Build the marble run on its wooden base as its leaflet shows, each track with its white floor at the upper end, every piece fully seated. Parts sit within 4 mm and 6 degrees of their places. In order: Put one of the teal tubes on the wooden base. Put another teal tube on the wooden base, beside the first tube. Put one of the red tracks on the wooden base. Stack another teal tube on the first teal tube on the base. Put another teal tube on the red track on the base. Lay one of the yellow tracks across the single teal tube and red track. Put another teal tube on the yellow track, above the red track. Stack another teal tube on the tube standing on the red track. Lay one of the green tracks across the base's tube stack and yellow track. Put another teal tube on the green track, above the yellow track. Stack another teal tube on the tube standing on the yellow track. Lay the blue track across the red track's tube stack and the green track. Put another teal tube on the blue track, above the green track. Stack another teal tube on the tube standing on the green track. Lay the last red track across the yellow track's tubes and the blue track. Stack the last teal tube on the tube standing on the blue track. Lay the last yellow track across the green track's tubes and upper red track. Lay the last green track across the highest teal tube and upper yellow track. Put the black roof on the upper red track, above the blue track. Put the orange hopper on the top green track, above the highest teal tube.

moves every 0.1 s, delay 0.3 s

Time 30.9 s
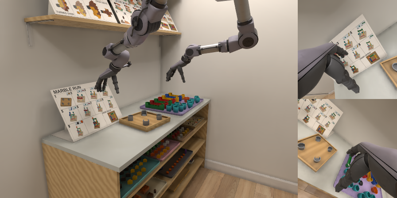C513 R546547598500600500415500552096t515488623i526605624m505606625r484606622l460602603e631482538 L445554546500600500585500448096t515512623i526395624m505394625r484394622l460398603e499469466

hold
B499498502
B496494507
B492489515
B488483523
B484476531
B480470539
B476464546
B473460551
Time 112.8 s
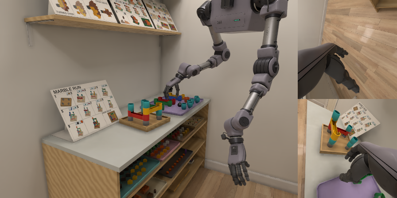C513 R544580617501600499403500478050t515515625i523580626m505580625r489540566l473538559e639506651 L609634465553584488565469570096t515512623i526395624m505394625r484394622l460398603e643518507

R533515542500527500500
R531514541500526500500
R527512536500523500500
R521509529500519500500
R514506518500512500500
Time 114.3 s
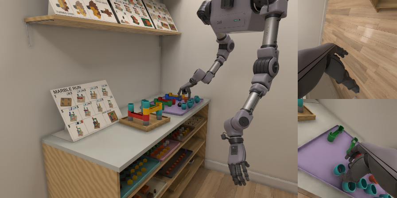C513 R572592652500600500415500552050t515515625i523580626m505580625r489540566l473538559e650491664 L609634465553584488565469570096t515512623i526395624m505394625r484394622l460398603e643518507

R499522501t500502500i500498500m500498500
R500515500499500500500t500505500i499494500m500495500
R500510500m500495500
Rt500505500i499494500m500495500
Rt500504500i499493500m500495500
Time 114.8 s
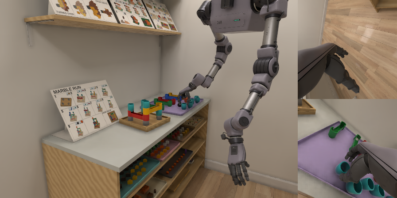C513 R571601653500600500415500552050t515515625i523580626m505579625r489540566l473538559e645496662 L609634465553584488565469570096t515512623i526395624m505394625r484394622l460398603e643518507

R501500500t500504500i499492500m500495500
Rt500501500i500495499m500495500
Rt500500499i500498499m500494500
Rt500506499i499494499m500498499
R500499500t501516497i499491498m500496498r500500498l500500498
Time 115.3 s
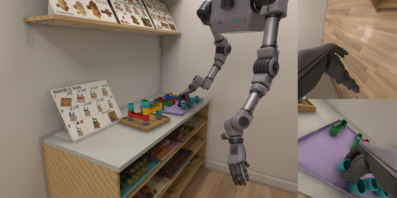C513 R571604653500600499415500552036t515520625i523571626m505571626r489540566l473538559e644497662 L609634465553584488565469570096t515512623i526395624m505394625r484394622l460398603e643518507

R500494500t502522495i499489497m500494497r500500497
R500486500i499489497l500500497
R500475500m500493497r500500497
R498465499i499488497m500492497r500500497l500500498
R493459496l500500498
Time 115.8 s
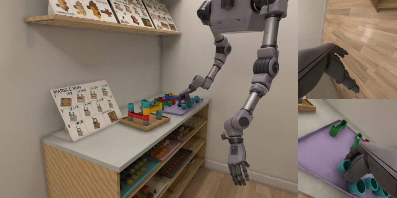C513 R571603653500600499415501552033t514521624i522568626m505569625r489540564l473538558e644497662 L609634464553584488565469570096t515512623i526395624m505394625r484394622l460398603e643518507

R485457489t503522495i499487497m500491497r500500497l500500498
R473468480l500501498
R462480471r500501497l500501498
R456487466l500501498
R456489467
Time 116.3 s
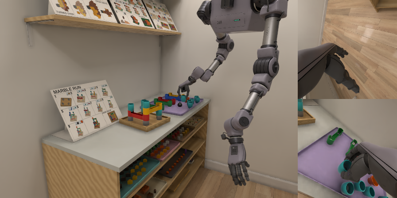C513 R568585651500600499415501552033t514521624i522568626m505569625r489540560l473538554e650490665 L609634465553584488565469570096t515512623i526395624m505394625r484394622l460398603e643518507

R456489467r500501499l500501499
R457489468
R456489467
R456489467
R455488466
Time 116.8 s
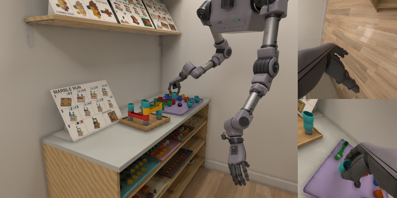C513 R547578636500600499415501552032t515521624i522568626m505569625r488541557l473539552e641504652 L609634465553584488565469570096t515512623i526395624m505394625r484394622l460398603e643518507

R456488466
R457489467
R458489468
R456489468
R456489467
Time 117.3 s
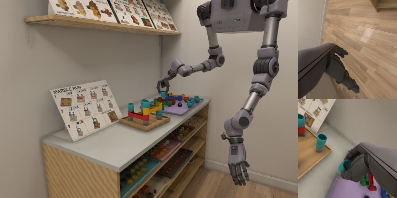C513 R523571617500600499415501552032t515521624i522568626m505569625r488542556l472540552e618519632 L608634464553584488565469570096t515512623i526395624m505394625r484394622l460398603e643518507

R457490467
R457492467500500501500
R456494467
R455496467
R456496467
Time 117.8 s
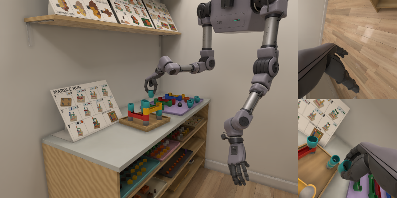C513 R503567602501600499415501552032t515521624i522568626m505569625r488542556l472540552e600521619 L609634465553584488565469570096t515512623i526395624m505394625r484394622l460398603e643518507

R457496467
R463496471
R471497478
R482499486
R490500493
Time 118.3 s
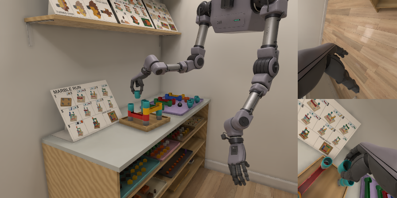C513 R480564585500600500415500553032t515521624i522568626m505569625r488542556l472540552e577517604 L609634465553584488565469570096t515512623i526395624m505394625r484394622l460398603e643518507

R496500497
hold
hold
hold
hold
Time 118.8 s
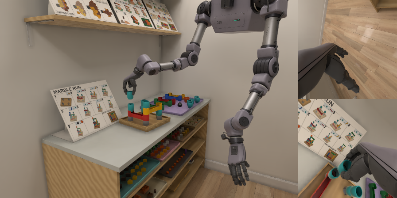C513 R471564578500600500415500553032t515521624i522568626m505569625r488542556l472540552e567512599 L609634465553584488565469570096t515512623i526395624m505394625r484394622l460398603e643518507

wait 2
R502510497498500501500
R504518494497500501500
R505520495
R502513498499500501500
R500510499t504522494r500501499l500501499
R500508500
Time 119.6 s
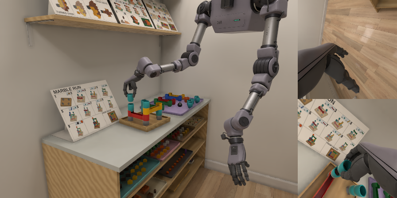C513 R472568577499600497415501552032t515521624i522568626m505569625r488542556l472540552e568512599 L609634465553584488565469570096t515512623i526395624m505394625r484394622l460398603e643518507

R500507500
R499505500
hold
hold
R500500500
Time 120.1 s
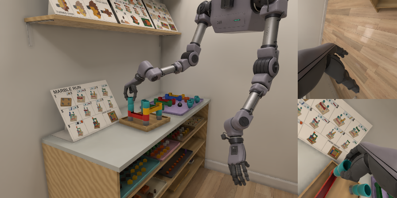C513 R472573576498600497415500552032t516522624i522569626m505569625r488543555l472540551e568512599 L609634465553584488565469570096t515512623i526395624m505394625r484394622l460398603e643518507

hold
Rt502516496i499490497m500494498
R500501500t500505499i500496499m500498499
R500502500t500499500i500501500m500501500
hold
Ri500501500m500501500
Rt501500500i500501500m500501500
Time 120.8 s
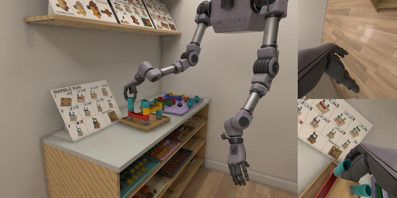C513 R472574576498600497415500552034t516520624i522569626m505569625r488543555l472540551e568512599 L609634465553584488565469570096t515512623i526395624m505394625r484394622l460398603e643518507

Rt500498500i500503500m500503500
Rt500494500i501508500m500507500r500499503l500499502
Rt499493500i501510499m500508500r500497506l501498505
Rt499496500i501507499r500498507l501497506
Rt500499500i500502499r500498506l500498506
R500499500t500501500r500500505
R500493500r500500503
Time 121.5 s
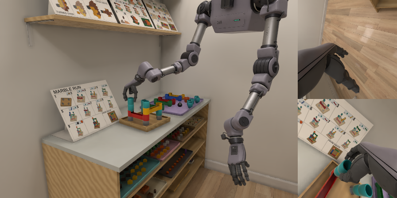C513 R472574576498600497415500552050t515514624i523579626m505578625r488541560l473539554e568512599 L609634465553584488565469570096t515512623i526395624m505394625r484394622l460398603e643518507

R501486501t500503500i500499500m500499500r500500502l500500501
R502477504500502500500t500505500i500496500m500496500l500500501
R506473511500506500500t500505500i500496500
R513484526500515499500i500496500m500496500
R521501540501523498500t500501500i500501500m500501500
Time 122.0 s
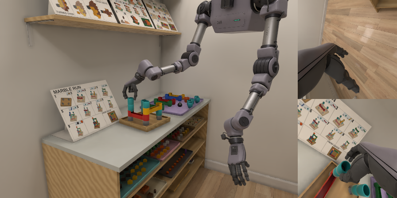C513 R472570577498600497415500553049t515515624i523579625m505579625r489540566l473537559e568512599 L609634465553584488565469570096t515512623i526395624m505394625r484394622l460398603e643518507

R525512548502528498500t500499500
R525515549502528498500t500501500i500499500m500499500
R524515548502528498500t500503500i500498500m500498500
R524515549502528498500t500509499i500495500m500495500r500500498l500500499
R525516549501528499500t499500500i500499500m500499500r500500501l500500501
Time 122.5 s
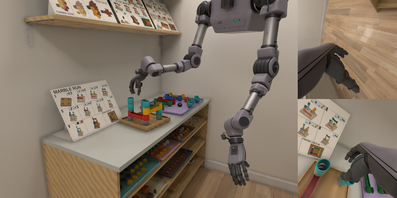C513 R481567593499600498437501578044t515518624i523577625m505577625r489540566l473537559e573516605 L609634465553584488565469570096t515512623i526395624m505394625r484394622l460398603e643518507

R526517550501529499500t500498500r500500501l500500501
R525518548501528499500r500500501
R523519547501527499500t500498500
R524521548501527499500l500500499
R524521548500527500500
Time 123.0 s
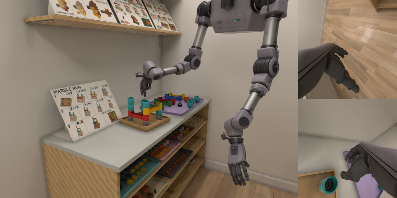C513 R494575618500600500482500598038t515521624i523574625m505574625r489540566l473537560e576519618 L609634465553584488565469570096t515512623i526395624m505394625r484394622l460398603e643518507

R523520546500526500500
R523520545500526499500
R521518540500523499500
R516513531500518500500
R511508520500512500500
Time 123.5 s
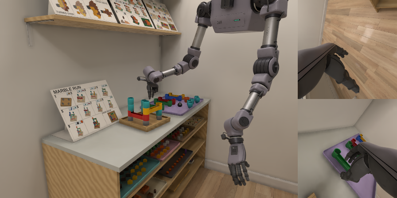C513 R507587644500600500533500594040t515520624i523574625m505574625r489540566l473537559e577518636 L609634464553584488565469570096t515512623i526395624m505394625r484394622l460398603e643518507

R506505512500507499500
R502503505500503499500
R500501501
hold
hold
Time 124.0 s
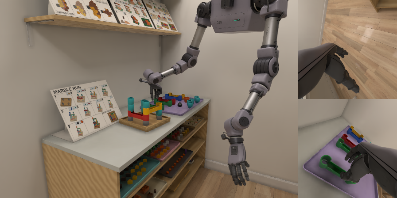C513 R513591654500600500551500586040t515520624i523574625m505574625r489540566l473537559e576517643 L609634465553584488565469570096t515512623i526395624m505394625r484394622l460398603e643518507

hold
R503517500501501501500
R504533500
R504538499500501500500
R501529500t500502500i500499500m500499500
R500519501t500505500i500496500m500496500
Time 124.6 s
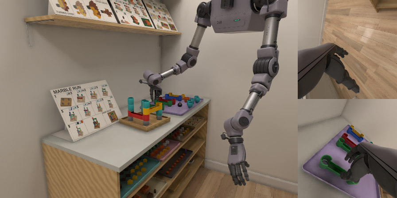C513 R513596655500600501552500585040t515520624i523574625m505574625r489540566l473537559e576517642 L608634465553584488565469570096t515512623i526395624m505394625r484394622l460398603e643518507

R500511500
R500504500t500504500i500496500m500496500
Rt500504500i500496500m500496500
Rt500504500m500496500
Rt500504500i500496500m500496500
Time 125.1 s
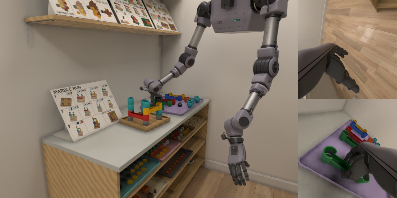C513 R514607654500600500553500585032t515524624i523571625m505570625r489540566l473537559e570517635 L609634465553584488565469570096t515512623i526395624m505394625r484394622l460398603e643518507

Rt500504500i500496500m500496500
Rt500499500i500499500m500501500
R500499500t501507498i500498499m500497499r500500499
R500494500t501515496i500495499m500494498r500500497l500500498
R500486500t502521494i499492498m500491497
R500474500r500500497l500500497
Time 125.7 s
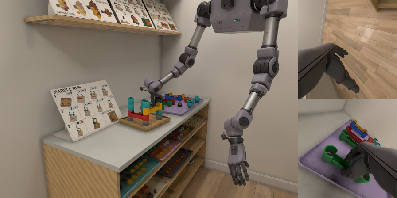C513 R514607655500600500553500585026t515526625i522567625m505567625r489540566l473537559e570517635 L609634465553584488565469570096t515512623i526395624m505394625r484394622l460398603e643518507

R500465499500499500500i499490497m500489496r500500497
R499458495500493500500i499489497l500500498
R498457490500486500500r500500497l500500498
R498467483500478500500i499490497r500500497l500500498
R497478478500472499500
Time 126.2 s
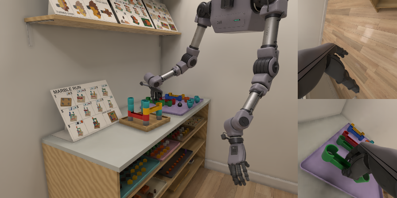C513 R514595654499600500551500586022t515529624i522566625m505566625r489540562l473537556e575517640 L609634465553584488565469570096t515512623i526395624m505394625r484394622l460398603e643518507

R497486475500469499500m500490496r500501498l500501498
R496487475500468500500
R496488475500468500500
R497488476500468500500r500501499l500501499
R496488475500468500500
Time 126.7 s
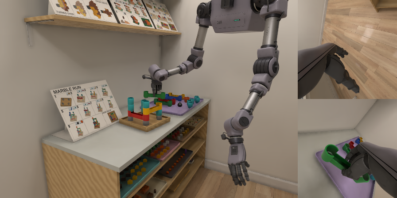C513 R512581644500600500510500599022t515529624i522566625m505566625r488541558l473538553e586519642 L609634464553584488565469570096t515512623i526395624m505394625r484394622l460398603e643518507

R496487476500468501500
R496487475500467501500r500501499l500501499
R497488476500468500500
R497489476499469500500
R496489476499468500500
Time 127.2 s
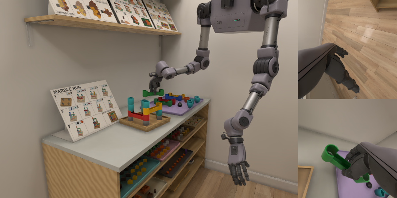C513 R510574631500600501449499586022t515529624i522566625m505566625r488542557l472539552e600521638 L609634465553584488565469570096t515512623i526395624m505394625r484394622l460398603e643518507

R497492476500468500500
R496494476500468500500
R496496476499468500500
R496498476499469500500
R496499476499468500500
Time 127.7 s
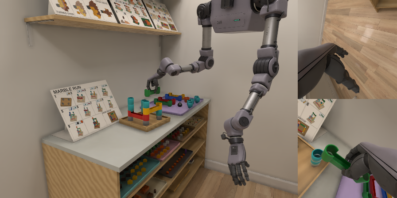C513 R508570619500600501414499551022t515529624i522566625m505566625r488543556l472540551e605520637 L609634465553584488565469570096t515512623i526395624m505394625r484394622l460398603e643518507

R496499476499468500500
R496498476499468500500
R496498476499468500500
R496498475499468500500
R496498476499468499500
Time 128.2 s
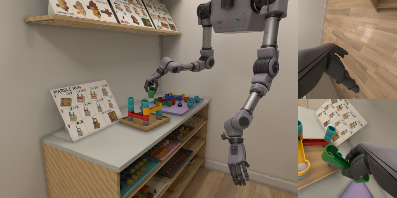C513 R506569607500600501400500497022t515529624i522566625m505566625r488543556l472540551e607520639 L609634465553584488565469570096t515512623i526395624m505394625r484394622l460398603e643518507

R496498475499468499500
R496498476499469499500
R497499479500473499500
R497499484499479500500
R498500489499486499500
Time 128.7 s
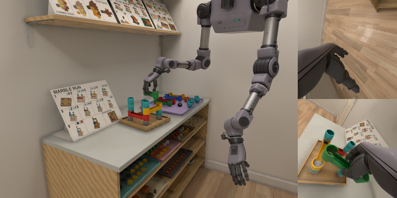C513 R505568595499600501417500444022t515529624i522566625m505566625r488543556l472540551e600520640 L609634465553584488565469570096t515512623i526395624m505394625r484394622l460398603e643518507

R499500495500492499500
hold
hold
hold
hold
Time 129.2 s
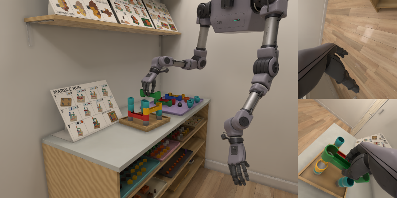C513 R503567589499600501436500423022t515529624i522566625m505566625r488543556l472540551e592520639 L609634465553584488565469570096t515512623i526395624m505394625r484394622l460398603e643518507

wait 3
R505509505500498502500
R508516509500496503500
R508518508500497503500
R502513503
R500509499
R499508499
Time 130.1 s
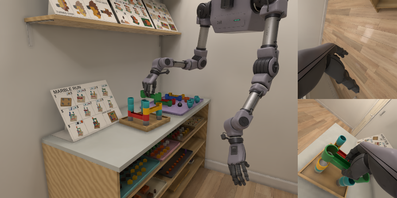C513 R505571590498600501438499421022t515529624i522566625m505566625r488543556l472540551e594520641 L608634464553584488565469570096t515512623i526395624m505394625r484394622l460398603e643518507

R500507500
R500505500
R500503500
hold
hold
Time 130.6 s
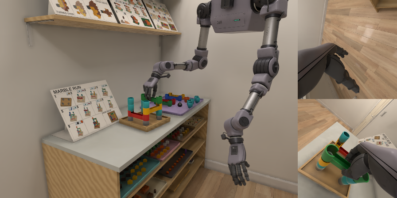C513 R506576591496600501439498421022t515529624i522566625m505566625r488543556l472540551e595520641 L609634465553584488565469570096t515512623i526395624m505394625r484394622l460398603e643518507

R500501500t501514496i500493498m500492497
R500502500t500505499i500498499m500497499
R500502500t500499500i500501500m500501500
hold
Ri500501500m500501500
Rt500499500i500501500m500501500
Rt500497500i500503500m500503500
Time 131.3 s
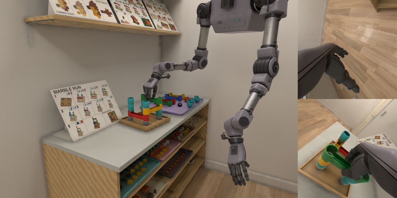C513 R505577591496600501439498421025t515527624i522567625m505567625r488543556l472540551e595520641 L609634465553584488565469570096t515512623i526395624m505394625r484394622l460398603e643518507

Rt500492500i501507500m500507500r500499503l500499502
Rm500506500r500498506l500499504
Rt500496500i500503500r500497507l500499504
R500499500r500499506l500499505
R500493500r500500504l500499504
R501486501t500499500i500501500m500501500l500499504
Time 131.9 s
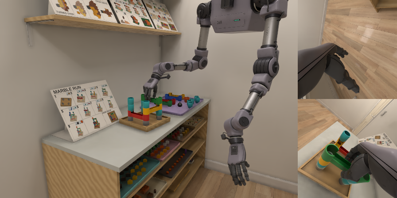C513 R506577591496600501439498421039t515520624i523574625m505574625r488541560l473539554e595520641 L609634465553584488565469570096t515512623i526395624m505394625r484394622l460398603e643518507

R504477504500502500500t500495500i500505500m500505500
R509474508500506499500m500505500r500500501
R518483516500511499500t500496500
R525496523500516498500t500503500i500498500m500497500
R530506527499518498500t500503500i500500501m500499500
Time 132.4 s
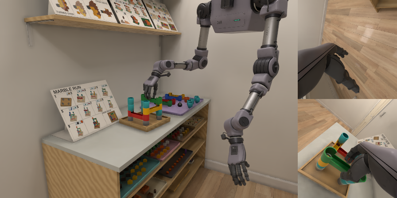C513 R506572592496600501438498421042t515519624i523575625m505576625r489540565l473538559e596520643 L609634464553584488565469570096t515512623i526395624m505394625r484394622l460398603e643518507

R531509527499519499500t500505499i500499500m500498499
R530510527499518499500t500501500m500501500
R530511527499518498500t500498500i500501500m500502500
R529510526500518499500t500495500i500502500
R530511526500519500500m500502500
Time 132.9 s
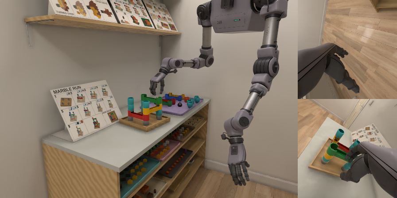C513 R518569603498600500420499440044t515519624i523578626m505577625r489540566l473538560e611516651 L609634465553584488565469570096t515512623i526395624m505394625r484394622l460398603e643518507

R531511526500519500500t500497500
R530511527500518500500
R530510527501518500500
R531510527500518500500
R531511526500519500500
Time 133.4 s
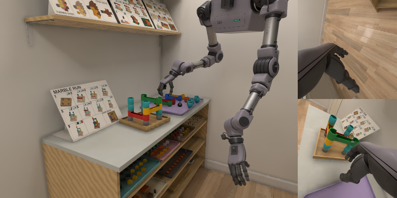C513 R534575616500600499405500469049t515515624i523579625m505579625r489540566l473538560e629509656 L609634464553584488565469570096t515512623i526395624m505394625r484394622l460398603e643518507

R529511526500519500500
R530510526500519500500
R529510526500518500500
R530511527500518500500
R529510526500518500500
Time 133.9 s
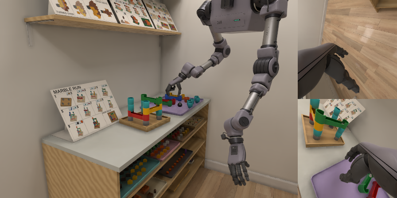C513 R549580630500600499400500502050t515514624i523579625m505579625r489540566l473538560e643500659 L609634465553584488565469570096t515512623i526395624m505394625r484394622l460398603e643518507

R531510527500519500500
R530510527500519499500
R530510527500519499500
R530510526500519500500
R530511526500519500500
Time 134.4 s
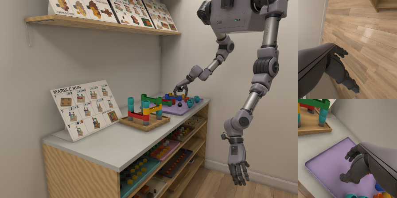C513 R565585643499600499406500534050t515514624i523579625m505579625r489540566l473538560e650492663 L609634465553584488565469570096t515512623i526395624m505394625r484394622l460398603e643518507

R529511526500518500500
R525508523500515500500
R520506518500512500500
R514504512501509499500
R508503506501505499500
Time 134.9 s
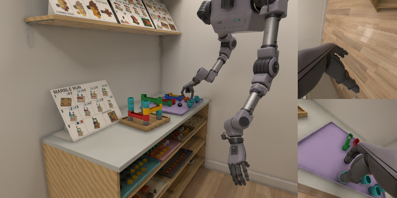C513 R580590657500600499422500562050t515514624i523579625m505579625r489540566l473538560e654487664 L609634464553584488565469570096t515512623i526395624m505394625r484394622l460398603e643518507

R503502502500502500500
R501501501
hold
hold
hold
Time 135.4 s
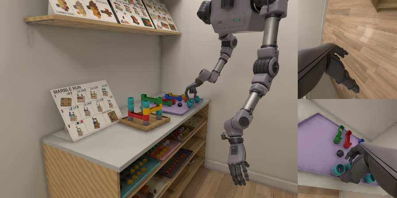C513 R586592662500600500431500572050t515514624i523579625m505579625r489540566l473538560e655485665 L609634464553584488565469570096t515512623i526395624m505394625r484394622l460398603e643518507

R498511500
R497522499501501499500
R497526499
R499521499t500502500i500498500m500498500
R500515501t500505500i500495500m500495500
R500509500t500505500
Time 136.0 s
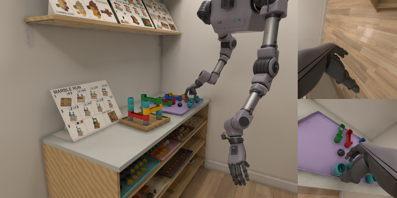C513 R586597663500600500431500573050t515514624i523579625m505579625r489540566l473538560e653488664 L609634465553584488565469570096t515512623i526395624m505394625r484394622l460398603e643518507

R500505500t500504500i500495500m500495500
Rt500504500i500495500m500495500
R500500500m500495500
Rt500504500i500496500m500495500
Rt500499500i500501500m500495500
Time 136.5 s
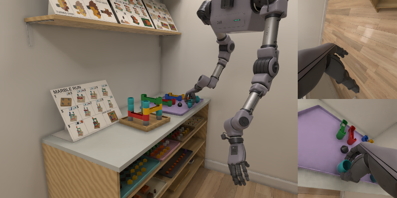C513 R585604662501600500432500573039t515519624i523573625m505574625r489540566l473538560e650493662 L609634464553584488565469570096t515512623i526395624m505394625r484394622l460398603e643518507

Rt500501500i500499500m500499500
R500499500t501509498i500496499m500497498r500500499l500500499
R500493500t502518496i499492498m500495497r500500497l500500497
R500485500t501515497i499493499
R500473500t501514497m500494498r500500497
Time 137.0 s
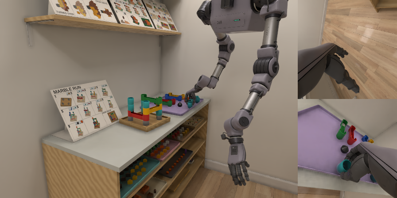C513 R585604662500600500432500573036t515519624i523571625m505569626r489540566l473538560e650493662 L609634465553584488565469570096t515512623i526395624m505394625r484394622l460398603e643518507

R499464499500499500500i499492498r500500497l500500498
R494457494500496500500t501514497m500493498l500500498
R488457486500492501500t501516497i499491498m500492498r500500497l500500498
R480467476500486501500t502519496i499490498r500501497l500500498
R475480470500483500500m500491498l500501498
